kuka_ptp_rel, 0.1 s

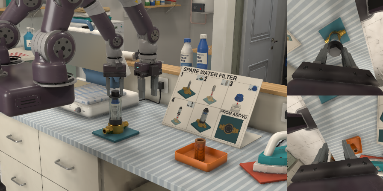R joints -1 17 41 87 0 35 96, 446 -179 247, 0 1 -100, 100 -8 0, 46. L joints -16 38 26 84 0 32 72, 475 68 196, 0 0 -100, -83 56 0, 45. Torso joints 923. Base. Camera -488 -1241 641, 63 73 -27, 76 -65 0

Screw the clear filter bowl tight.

L: PTP_REL {A1 -0.09, A2 0.13, A3 0.01, A4 -0.08, A5 -0.02, A6 0.01, A7 0.35}
L: GRIP(5.0)
